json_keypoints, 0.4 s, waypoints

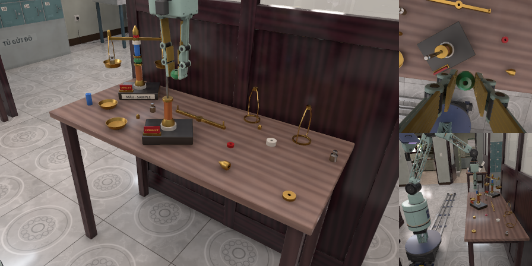R 731 -178 1040, 0 -3 -100, -16 -99 3, 34. Base. Camera -106 -638 1365, 79 35 -50, 42 -91 2
{"arm": {"points": [731.5, -173.6, 1160.3, 735.3, -151.0, 1039.4, 726.9, -204.4, 1041.3]}, "base": [0.0, 0.0, 0.000]}

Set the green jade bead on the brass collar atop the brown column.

{"arm": {"points": [770.8, -120.4, 1212.6, 773.5, -100.2, 1091.6, 765.5, -150.8, 1093.8]}, "base": [-0.1, -0.1, 0.000]}
